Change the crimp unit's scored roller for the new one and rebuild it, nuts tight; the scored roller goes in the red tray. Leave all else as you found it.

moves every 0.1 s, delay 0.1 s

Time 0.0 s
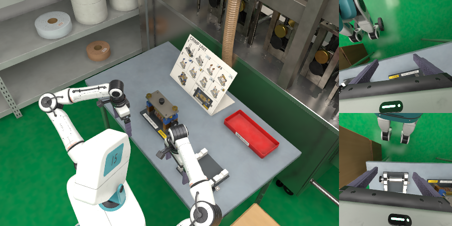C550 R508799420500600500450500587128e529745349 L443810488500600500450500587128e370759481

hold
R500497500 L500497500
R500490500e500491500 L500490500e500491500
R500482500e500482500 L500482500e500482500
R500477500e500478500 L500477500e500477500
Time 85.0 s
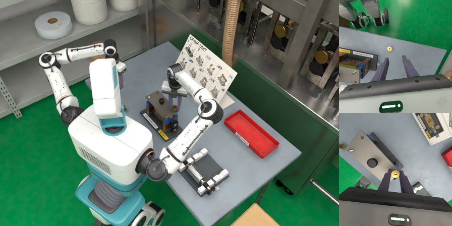C550 R508813519500600500600500495029e542741452 L429811558500600500416501554049e356754542

R500500500500449501500
R500500500500449501500e504508502
R500500500500449500500
R500500500500449500500
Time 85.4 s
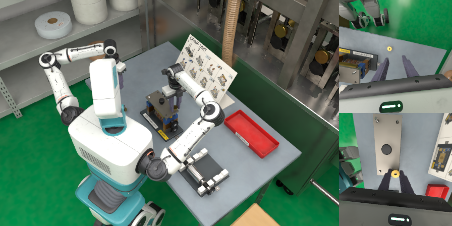C550 R508813519500600500575500566029e544745453 L429810558501600500416501554049e356753542

R500500500499448500500
R500500500499448500500
R500501500500449500500
R500501500500449500500e502507502
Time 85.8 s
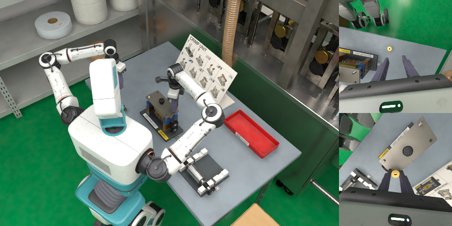C550 R508813519500600500508500600029e546750454 L429810558500600500416501554049e356753542

R500501500499448500500
R500501500499448500500
R500501500499449500500
R500501500499449500500
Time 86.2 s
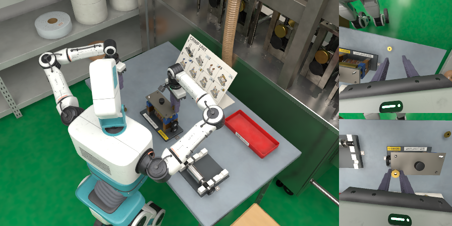C550 R508813519500600500436500577029e547753455 L429810558500600500416500554049e356753542

R500501500499449500500e501505501
R500501500500449500500
R500500500500451500500
R500499500499462500500
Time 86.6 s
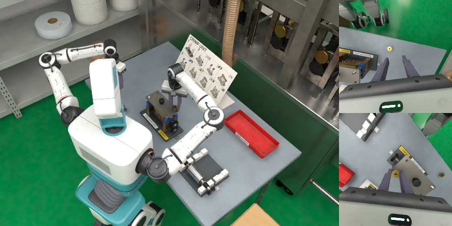C550 R508813519500600500401500511029e548756456 L429810558501600500416501554049e356753542

R500497500500475500500
R500497500500488500500
R500498500
hold
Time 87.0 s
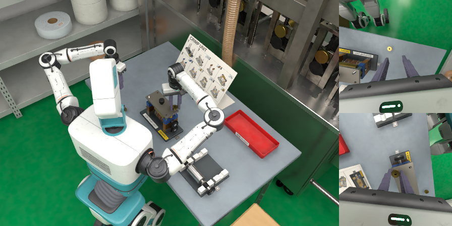C550 R508813519500600500402500480029e547757456 L429810558500600500416501554049e356753542

hold
R500490500 L508499496
R501482500 L517497492
R508482497500503500500 L529496487e525484505
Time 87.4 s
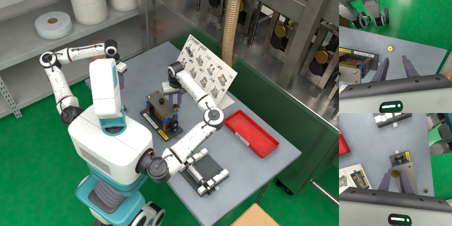C550 R508809519500600500402500480029e547755456 L432810557500600500416500554049e359752543

R515488493500507500500 L539495483e534480506
R522496490500511500500 L545493480e541480506
R524503490500512500500 L547493478e544483505
R519507492500510500500 L547494478e545485502
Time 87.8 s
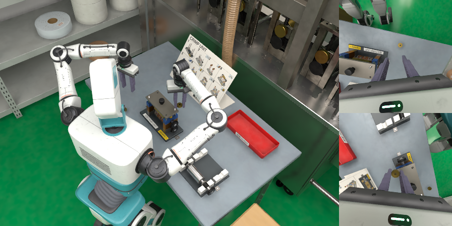C550 R517806516500600500400500494029e551754450 L451807549500600500416500554049e376743546

R515508494500508500500 L547494479e546486499
R517513493500510499500 L547493479e546488497
R521518490500514500500 L547494479e547490494
R526523488500517500500 L547494479e547492491
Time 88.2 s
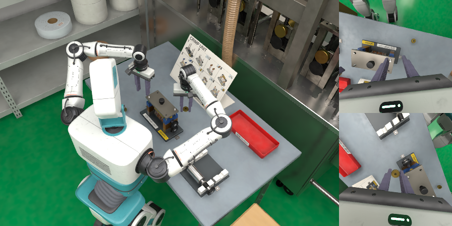C550 R524812512500600500401500510029e555757445 L471805539500600500416500554049e396738544

R529525488500518500500 L546494479e546494489
R529526488500518500500 L540497482
R529526487500518500500 L532503486
R529526488500519500500 L519515491
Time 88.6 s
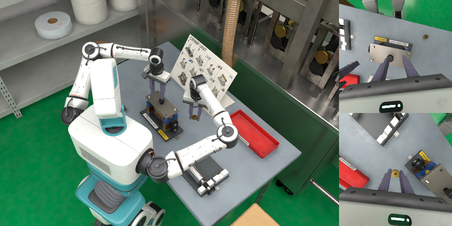C550 R537823507500600500407500537029e561763436 L489804531500600500416500554049e414737540

R529526488500519500500e508509482 L509525496
R529526488500518499500 L502526500
R529526488500518499500 L500519501500500500460
R529526487500519500500 L499510500500500500460
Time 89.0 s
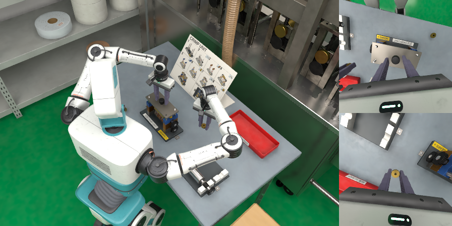C550 R550835501500600500421500561029e564767428 L491813531500600500416500554049e417741541

R529526487500519500500 L500503500500500500460
R529526488500518500500 L500500500
R527525489500517500500 L500500500500500500471
R519524492500512499500
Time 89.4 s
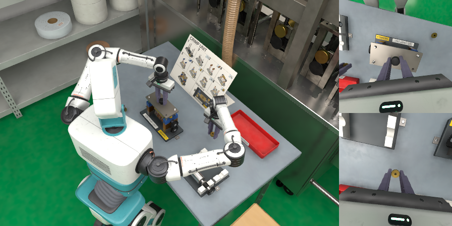C550 R562846496499600500441500581029e566773422 L491814531500600500416500554029e417741542

R510523495500506499500 L500499500
R503518498 L500491500e499494497
R501512500500500500517 L500482500e498490495
R500505500 L500477500
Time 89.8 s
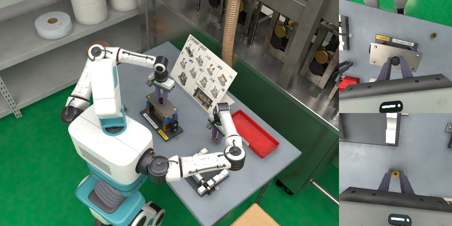C550 R565854495500600499445501584029e567776421 L491811531500600500416500554029e417739541

L500477500
R499501500 L500485500
hold
hold
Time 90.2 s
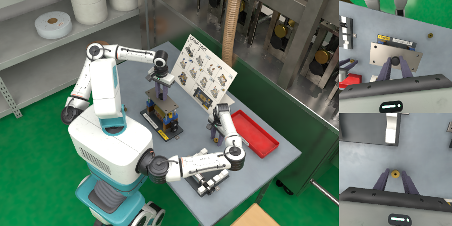C550 R565855495500600500445501584046e567776421 L491805531500600500416500554029e416737540

R500498500
R500491500
R500482500501501500500
R498472500501504500500
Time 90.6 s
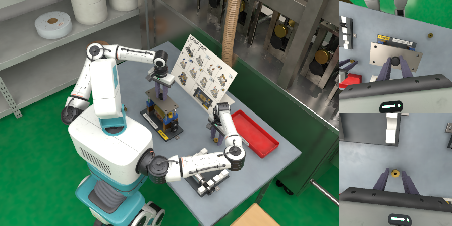C550 R565851495500600500446500584046e567775420 L491805531500600500416500554029e416737540

R496466501500508500540
R495467502499512500540e498483504
R493470502499516500540
R492473502500518500540
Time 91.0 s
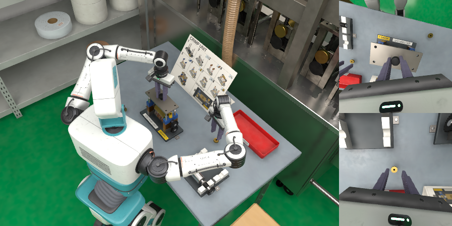C550 R563837496500600500461500592058e566768421 L491805531500600500416500554029e416738539

R492474502500517500540
R492474502500517500520
R492473503500518500500
R492473502500518501500
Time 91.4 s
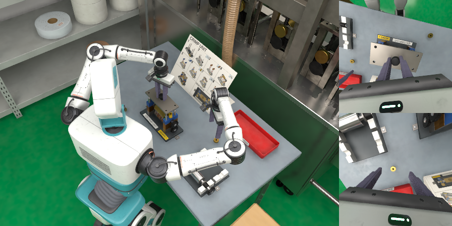C550 R559826497501600500487500599100e565764422 L491805531500600500416500554029e416737539

R492473502500517501500
R492474503500517500500
R492475503500517500500
R494479502500514500500
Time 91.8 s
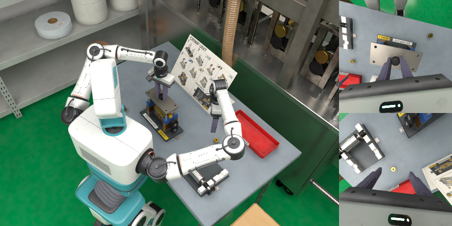C550 R555813498500600500516500599100e564759424 L491805531500600500416500554029e416737539

R496485501500510500500
R498492500
R499498500500501500500
hold
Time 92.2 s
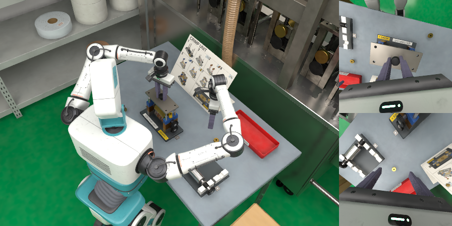C550 R555810498500600500522500597100e563757425 L491805531500600500416500554029e416737539

hold
R493500502500503500500 L497499509
R484499505500506500500 L494499520
R473497509500510500500e495492511 L489499534
R465496511500513500500e493490515 L486498544
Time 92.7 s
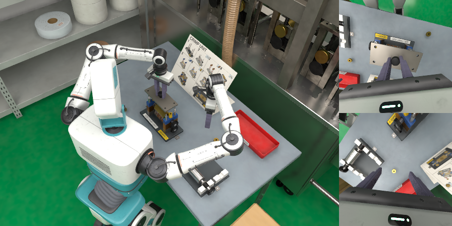C550 R548810500500600500531500595100e562755428 L489805539500600500416500554029e413739542

R459496512500516500500e491490519 L484498550
R456496513500517500500e489490522 L483500552
R455496514500517500500e487490524 L483500552
R455496515500517501500e485489524 L484501552
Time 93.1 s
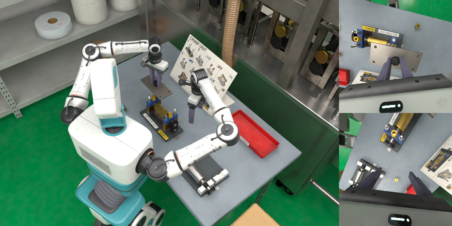C550 R530808506501600500553500585100e557751437 L481806561500600499416500554029e408743546

R456496514500517501500 L484509550
R457496514501518500500 L485519546
R458497513501517500500 L489532537e498518507
R462499511500515501500 L492541529e499520507
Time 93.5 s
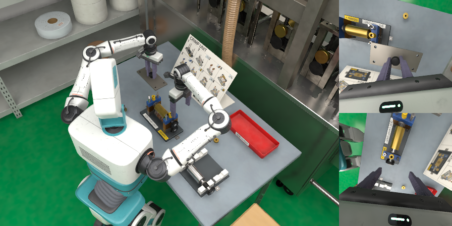C550 R511806512501600500573499568100e549746448 L475814581500600499416500554029e407750549

R473509508500510501500 L493547525e500523507
R484519505500506500500 L493548524e502525507
R493529502 L494548522e503525505
R498535500 L494545521e506525504
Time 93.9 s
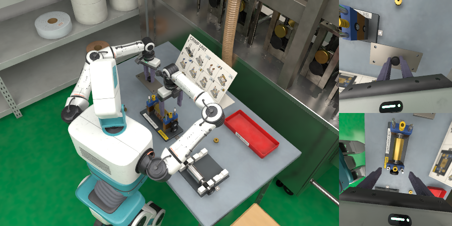C550 R502814515501600499580500560100e545747454 L472836592500600500416500554029e408761552

R500537500501500501500 L496539515e505522502
R500534500 L498531508e504516501
R500526499 L500520503
R500518499 L500511501
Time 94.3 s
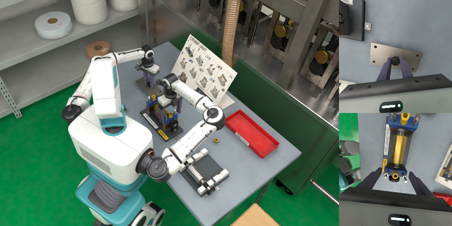C550 R502828515500600500580500560100e547754455 L470850596500600500416500554029e410769553

R500509500 L500503500500500499500
R500503500
hold
R500500499500500500460 L500500499500500500519
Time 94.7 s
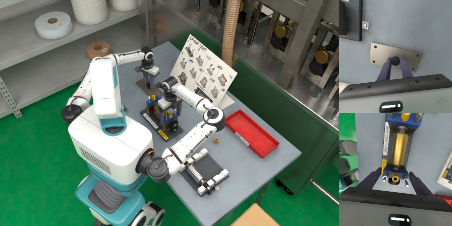C550 R502831515500600500580500560100e548755455 L470852596500600500416500554029e410770553

R500500499500500500460
R500500500500500500460
hold
hold
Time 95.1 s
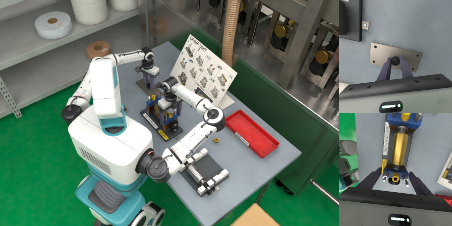C550 R502831515500600500580500560084e548755455 L470852596500600500416500554048e410770553

R500499500500500500460
R500498500500500500490 L500499500
R500492500500500500490 L500492500
R500484500500500500490 L500482500
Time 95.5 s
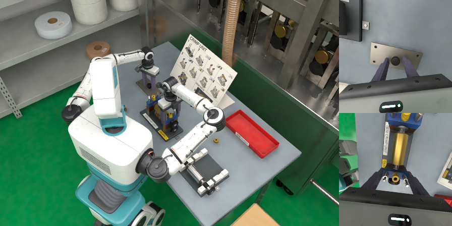C550 R502830515500600500580500560084e548755455 L470850596500600500416500554048e410769553

R500473500 L499471500500498500500
R500465500 L499465500500494500540
R500462500 L500467500500489500540
R500464500 L500471500500485500540e503484497
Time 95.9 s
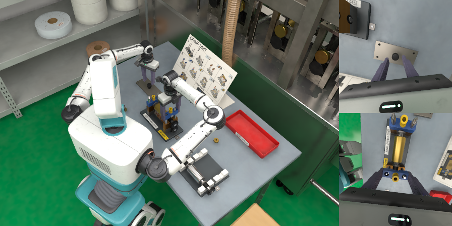C550 R502816515500600500580500560084e546749454 L470837596501600500411500546054e409764552

R500472500 L500474500499483500540
R500481500 L500476500499482500525
R500490500 L499478500500482501500
L499478500500482501500
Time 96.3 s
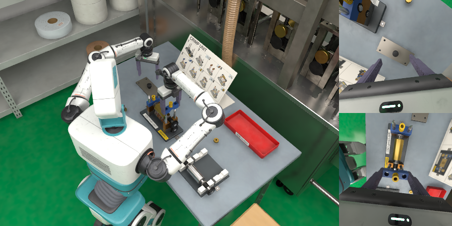C550 R503808515500600500580500560084e545746453 L470826596500600500402500522100e410758551

L500477500500482500500
L500477500500482500500
L500477500500482500500
L500478500500483500500
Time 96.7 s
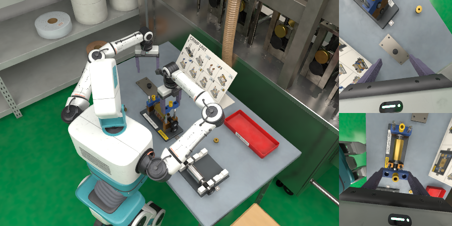C550 R503808515500600500580500560084e545746453 L470816596500600500400500494100e412754549

L500481500500486500500
L500486500500489500500
L499493500500494500500
hold
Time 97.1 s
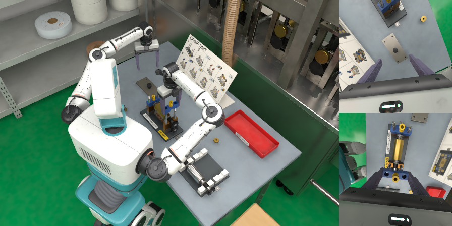C550 R503808515500600500580500560084e545746453 L470810596500600500403500477100e413752548

L500500500
hold
R500499499 L500500498500500500500e500496499
R501499492 L501499491500498500500
R503500484e507496488 L503498482500496500500
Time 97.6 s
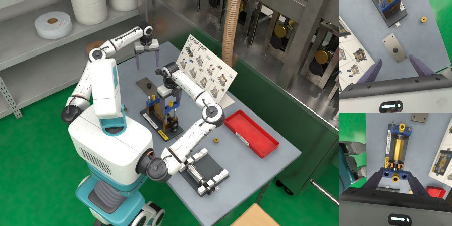C550 R503808514500600500580500560084e546746452 L470810596500600500403500477100e412750547

R504507477 L505497470500493500500
R505516473 L507496459500490500500
R506527471 L509495453500489500500
R505535471 L509495450499488500500e489484495
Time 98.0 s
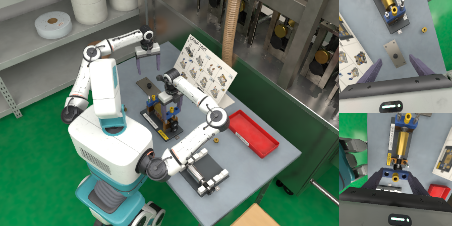C550 R505813504500600501580500560084e552748444 L473809581500600501406500466100e405745547

R505539472 L509495448499488500500e493483493
R505540473 L509495448499488500500e497485492
R504540474 L509496450499488500500e500487492
R504540475 L509498455499489500500e502488493
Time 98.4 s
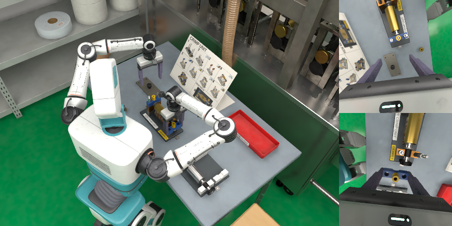C550 R507831492500600500580500560084e559756437 L477807559500600500414500449100e403738544

R504539477 L506506466499492500500
R504537479 L504516478499495500500
R502531486 L502528490499497500500
R501523493 L501535497
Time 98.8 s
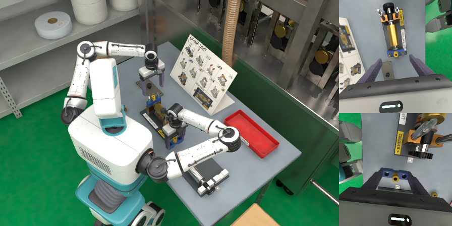C550 R508848482500600500580500560084e562764433 L479811546500600500420500440100e405738543

R501516498 L500538501
R500511500500500500516 L500536501e503512505
R500505500e499499502 L500529500
L500520500
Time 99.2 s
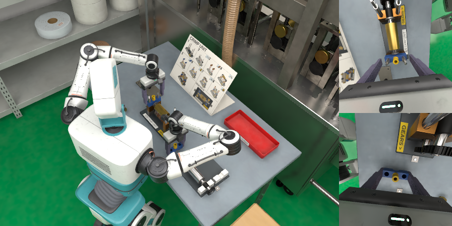C550 R509854481500600500580500560089e563766433 L479828546500600500420500440100e406743546

R500501500 L500510500
hold
hold
L500499500500500500460
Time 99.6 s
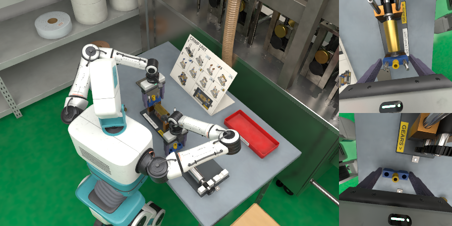C550 R509855481500600500580500560100e562766434 L479830546500600500420500440100e407744546

L500500500500500500460
L500500500500500500460
hold
L500500500500500500460
L500500501500500500490
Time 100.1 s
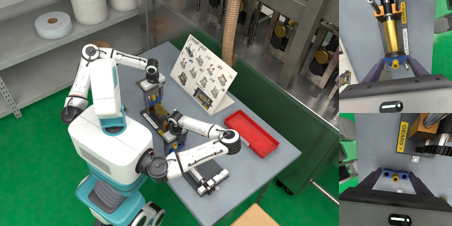C550 R509855481500600500580500560100e562766434 L479830546500600500420500440084e407744546

L500500501500500500490
L500500500500500500490
R500498500
R500491500
R500481500 L500499500
R500471500 L500493500
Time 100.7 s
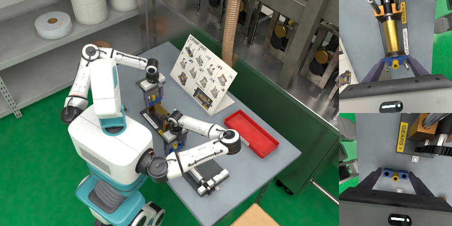C550 R509852481500600500580500560100e562764433 L479830546500600500420500440084e407744546

R500464499 L500484500
R502460496 L500472500
R506459492499500500460 L500465500
R511458485 L500461500
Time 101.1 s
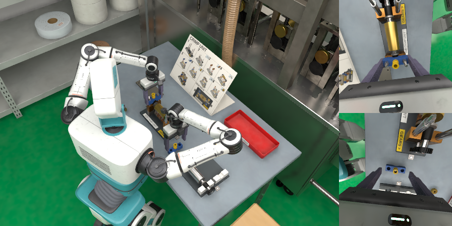C550 R509836480500600500580500560100e562757427 L479822546500600499420500440084e405741545

R515457480500500500500e501484466 L500464500
R516457478 L500472500
R515460480 L500481499
R511470484 L500490500e500494496
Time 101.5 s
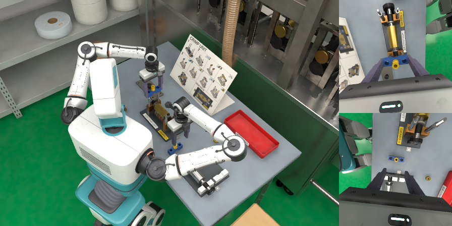C550 R516817472500600501580500560060e563751412 L479809546500600499420500440084e404737543

R507481490 Le500496497
R504491495
hold
hold
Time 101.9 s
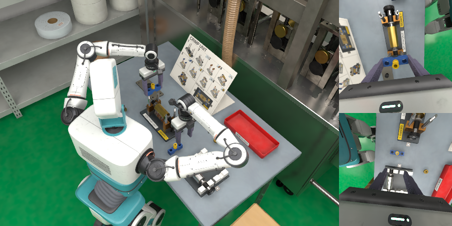C550 R518810468500600500580500560060e563751408 L479808546500600499420500440084e404736542

hold
R496500509 L493499505
R492500519 L486501511
R486500531 L477508518
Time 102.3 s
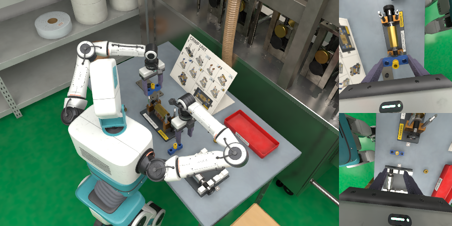C550 R517810471500600500580500560060e562750413 L478808547500600500420500440084e402737543

R482500540e488487544 L472517521
R479500546e484487548 L470525523
R478500548e481490549 L469530524
R478500549 L469531523
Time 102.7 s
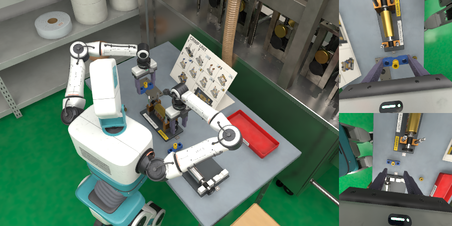C550 R509810488500600499580500560060e556745433 L466816557500600499420500440084e390743547

R479500549 L469531523
R479500549 L469532523e476516504
R479502549 L469532523e477514502
R479509547 L470531523e477522504
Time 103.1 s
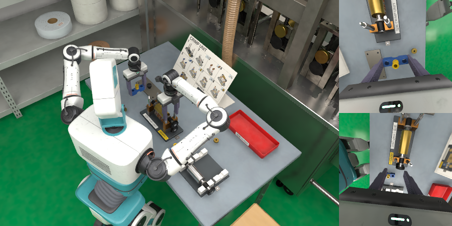C550 R500810510500600499580501560060e544744453 L452831567500600499420500440084e379750549

R480517544 L470530524e477527504
R484526538 L471529523e480522502
R488532530 L475527519e484516500
R493536517 L484524512e491511500
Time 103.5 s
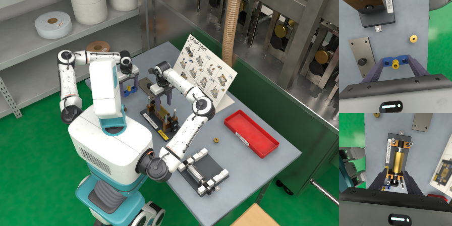C550 R492819527500600499580501560060e533751467 L439845577500600499420499440084e371760550

R498537507 L492521506e497509501
R501530501 L498515502
R501521499 L500510500500500500500
R500510500 L500504500
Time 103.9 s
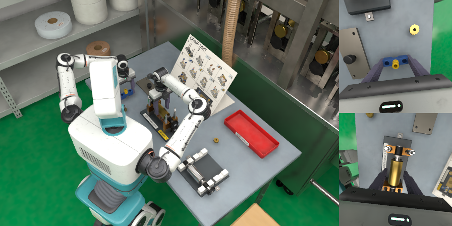C550 R491833531500600500580500560060e533757469 L436853580500600499420499440084e370763551

hold
hold
R500499499500500500460 L500500499500500500516
R500499499500500500460
R500500500500500500460
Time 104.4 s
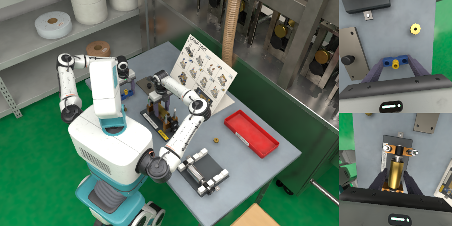C550 R491834530500600500580500560060e533757469 L436854579500600500420500440084e370763551

hold
R500500500500500500460
R500500500500500500490
R500499500500500500490 L500499500
R500491500500500500490 L500492500
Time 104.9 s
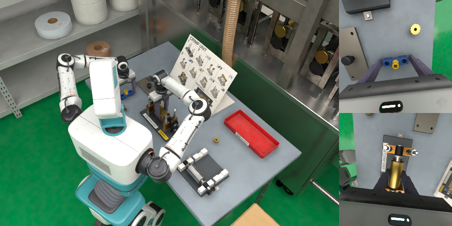C550 R491834530500600500580500560044e533757469 L436854579500600499420500440100e370763551

R500480500 L500483500
R500463500 L500472500
R500452500 L500465499
R500444500 L500462498
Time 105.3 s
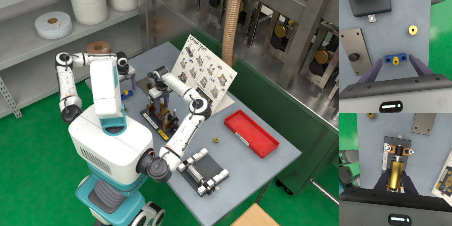C550 R491823530499600500580501560044e533752468 L436843580500600499420500440100e368760550

R499448500 L502461498
R499459500 L505457496
R500473499 L507454493e505482496
R501484500 L508455493e506480495
